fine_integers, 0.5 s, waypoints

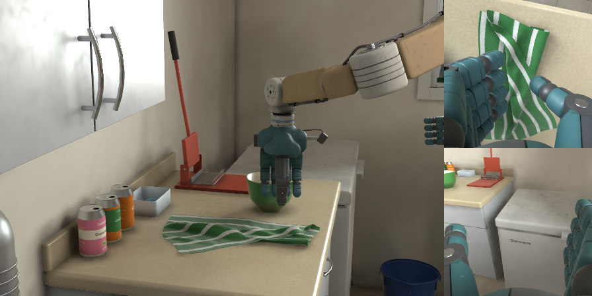R 596 -352 1037, 52 84 -13, 85 -53 -2, 156, tips 0 -96 181, 43 93 184, 14 93 184, -14 93 184, -43 93 184. L 317 589 1043, 0 -1 -100, -82 57 0, 36, tips 0 32 180, 43 -29 183, 14 -29 183, -14 -29 183, -43 -29 183. Camera -901 1495 1521, 84 -50 -23, -51 -86 0
59579,-35187,103682,-17239,-9432,-15043,15640,0,-9582,18063,4273,9286,18367,1424,9286,18367,-1424,9286,18367,-4273,9286,18367,31693,58941,104318,14592,-27756,104,3561,0,3204,18045,4273,-2937,18312,1424,-2937,18312,-1425,-2937,18312,-4273,-2937,18312

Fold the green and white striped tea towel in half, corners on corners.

59519,-35200,102739,-17244,-9426,-15054,15640,0,-9581,18064,4273,9284,18368,1424,9284,18368,-1424,9284,18368,-4273,9284,18368,36239,77814,109119,12034,-30507,-1279,3566,0,3214,18039,4273,-2947,18305,1424,-2947,18305,-1424,-2947,18305,-4273,-2947,18305
